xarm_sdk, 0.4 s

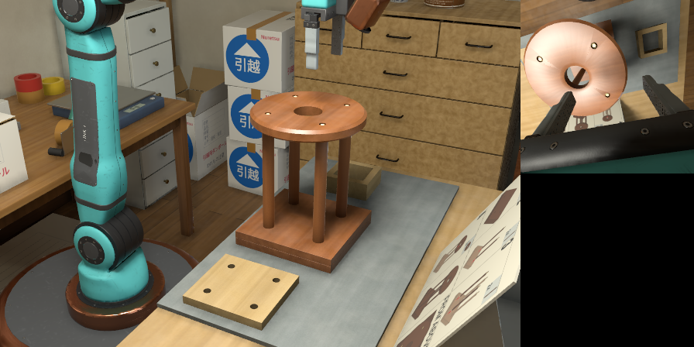R 609 132 357, 0 0 -100, -15 99 0, 97. Camera 1195 -793 659, -56 70 -45, 78 62 -1
arm.set_servo_cartesian([608.9, 132.4, 356.7, -179.8, 0.1, -171.7])
arm.set_gripper_position(748)

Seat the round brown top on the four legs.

arm.set_servo_cartesian([609.2, 131.8, 359.5, -179.8, -0.1, -171.6])
